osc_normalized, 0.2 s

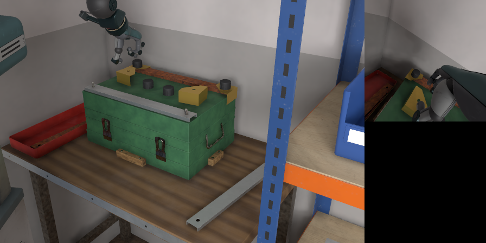R 578 -186 233, 13 13 -98, 82 -57 3, 30, tips 16 15 107, 16 78 107, 6 44 74. Base. Camera -583 -465 634, 88 9 -46, 9 -100 -1

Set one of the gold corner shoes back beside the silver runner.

[0.006, 0.004, -0.002, 0.000, 0.000, 0.000, 0.37, 0.000, 0.000, 0.000, 0.000, 0.000, 0.000, 0.000, 0.000, 0.000, 0.000, 0.000, 0.000]
